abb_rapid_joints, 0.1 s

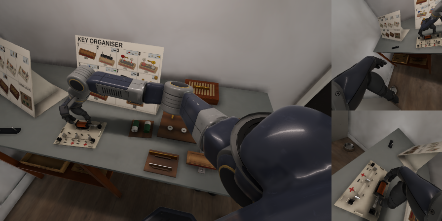R joints 7 72 -69 56 66 -63 -5, 614 45 54, -4 -6 -100, 65 75 -7, 59, tips 15 10 124, 24 84 126, 6 83 125, -10 41 62, -22 39 55. L joints 94 92 -41 107 97 -101 16, 354 393 324, 0 0 -100, -100 0 0, 96, tips 15 12 123, 21 -106 124, 4 -106 125, -13 -107 122, -28 -104 102. Torso joints 509. Base. Head -34 50. Camera 98 -41 566, 54 -36 -76, -56 -83 0
T_ROB_R: MoveAbsJ [6.8,71.7,-69.0,56.4,65.6,-63.3,-5.0], vmax, fine, tool0;
T_ROB_R: g_MoveTo 59.2;
T_ROB_R: Set_thumb [14.8,9.5,124.0];
T_ROB_R: Set_index [23.8,84.0,125.5];
T_ROB_R: Set_middle [6.4,83.3,125.3];
T_ROB_R: Set_ring [-10.1,40.9,61.6];
T_ROB_R: Set_little [-21.6,39.4,55.4];
T_ROB_L: MoveAbsJ [93.6,91.6,-40.7,107.1,97.1,-100.8,16.3], vmax, fine, tool0;
T_ROB_L: g_MoveTo 96.0;
T_ROB_L: Set_thumb [15.1,12.0,123.1];
T_ROB_L: Set_index [21.1,-105.7,124.2];
T_ROB_L: Set_middle [4.0,-106.2,125.3];
T_ROB_L: Set_ring [-12.5,-106.9,121.5];
T_ROB_L: Set_little [-28.1,-104.4,102.2];
Set_torso [508.7];
Set_base [0.0,0.0,0.0];
Set_head [-33.9,49.6];

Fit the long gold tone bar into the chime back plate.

T_ROB_R: MoveAbsJ [10.9,73.4,-67.1,62.2,70.6,-68.4,-10.9], vmax, fine, tool0;
T_ROB_R: g_MoveTo 57.6;
T_ROB_R: Set_thumb [14.6,10.8,124.0];
T_ROB_R: Set_index [23.8,83.0,125.5];
T_ROB_R: Set_middle [6.3,82.9,125.2];
T_ROB_R: Set_ring [-10.1,40.2,65.3];
T_ROB_R: Set_little [-21.2,39.0,58.5];
T_ROB_L: MoveAbsJ [93.6,91.7,-40.6,107.2,97.2,-100.8,16.4], vmax, fine, tool0;
Set_base [0.1,0.0,0.0];
Set_head [-33.8,49.5];
